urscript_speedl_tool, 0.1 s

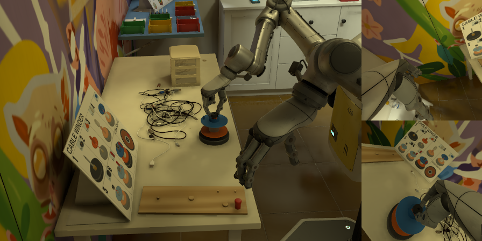R 99 728 1303, 0 100 0, -96 0 -29, 7, tips 16 33 134, 17 65 134, 7 49 67, -11 46 60. L 155 470 617, -1 100 0, 90 0 43, 104, tips 9 10 133, 25 -112 135, 6 -113 135, -11 -113 131. Base. Camera 838, -2 50 86, 100 3 0

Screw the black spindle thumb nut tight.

speedl(in_tool([0.000, 0.000, 0.000, 0.00, 0.00, 0.00]), a=5) # right
rq_move(255) # right
set_thumb([-0.030, -0.200, 0.070]) # right
set_index([-0.020, 0.160, 0.060]) # right
set_middle([0.000, 0.000, 0.000]) # right
set_ring([0.000, 0.000, 0.000]) # right
speedl(in_tool([-0.004, 0.000, 0.001, 0.00, 0.00, 0.00]), a=5) # left
rq_move(0) # left
set_thumb([0.000, 0.000, 0.000]) # left
set_index([0.000, 0.000, 0.000]) # left
set_middle([0.000, 0.000, 0.000]) # left
set_ring([0.000, 0.000, 0.000]) # left
set_base([0.000, 0.000, 0.00])
